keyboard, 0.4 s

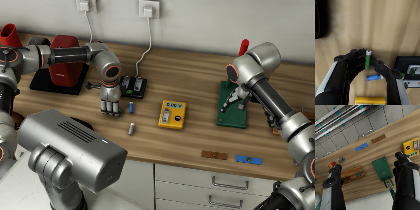R 274 1038 811, 0 100 0, -86 0 50, 126, tips 0 -75 145, 23 74 147, 0 74 147, -23 74 147. L -172 1266 1014, 0 100 0, 23 0 97, 11, tips 0 16 146, 23 -13 147, 0 -12 148, -23 -12 148. Camera 1285, 0 78 63, 100 1 0

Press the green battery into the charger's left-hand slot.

L> x11 thumb 0 -19 -10 index 0 8 -5 middle 0 8 -5 ring 0 9 -5
